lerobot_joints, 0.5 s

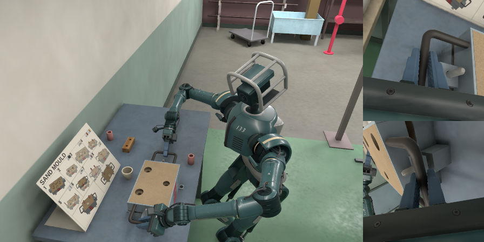R joints 80 62 -84 123 -93 37 86, 452 -94 101, 36 71 -61, -27 -54 -79, 14. L joints 109 55 -125 84 -49 20 -21, 649 281 98, 67 -46 -57, -46 -87 17, 14. Torso joints 331. Base. Camera 707 1006 1067, -25 -79 -56, -96 29 1
{"right_j1.pos": 80.3, "right_j2.pos": 62.2, "right_j3.pos": -84.4, "right_j4.pos": 123.3, "right_j5.pos": -93.0, "right_j6.pos": 37.4, "right_j7.pos": 86.4, "right_grip.pos": 12, "left_j1.pos": 108.8, "left_j2.pos": 55.0, "left_j3.pos": -124.9, "left_j4.pos": 83.8, "left_j5.pos": -49.1, "left_j6.pos": 19.8, "left_j7.pos": -20.6, "left_grip.pos": 13, "t1.pos": 331.0, "forward.pos": 0.0, "left.pos": 0.0, "turn_left.pos": 0.0}

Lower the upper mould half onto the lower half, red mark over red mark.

{"right_j1.pos": 80.1, "right_j2.pos": 62.8, "right_j3.pos": -86.4, "right_j4.pos": 123.7, "right_j5.pos": -94.4, "right_j6.pos": 35.0, "right_j7.pos": 86.4, "right_grip.pos": 0, "left_j1.pos": 107.4, "left_j2.pos": 55.7, "left_j3.pos": -124.3, "left_j4.pos": 84.5, "left_j5.pos": -49.2, "left_j6.pos": 18.3, "left_j7.pos": -21.7, "left_grip.pos": 0, "t1.pos": 333.2, "forward.pos": 0.1, "left.pos": -0.1, "turn_left.pos": 0.0}
